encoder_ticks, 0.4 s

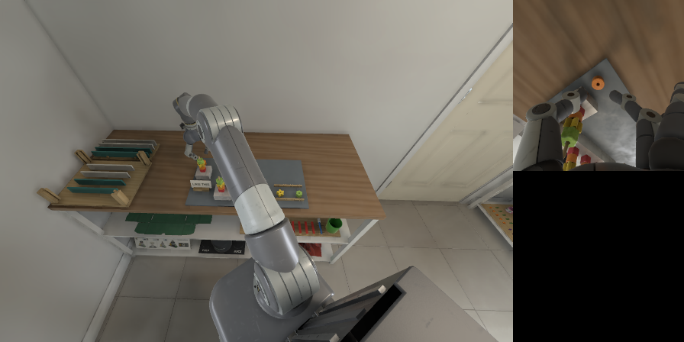R joints 6 56 6 58 -28 78 51, 776 -40 87, -1 0 -100, 27 -96 0, 39, tips 0 -32 176, 30 125 157, 0 30 178, -30 124 157. Torso joints 702. Base. Head -33 49. Camera 6 114 788, 55 -36 -75, -55 -84 0
2116,2691,2114,2705,1733,2941,2632,39,0,-32,176,30,125,157,0,30,178,-30,124,157,702,0,0,2048,1671,2605

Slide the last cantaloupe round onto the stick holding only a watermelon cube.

2117,2698,2113,2721,1747,2903,2655,39,0,-32,176,30,125,156,0,30,178,-30,124,158,702,0,0,2048,1672,2605
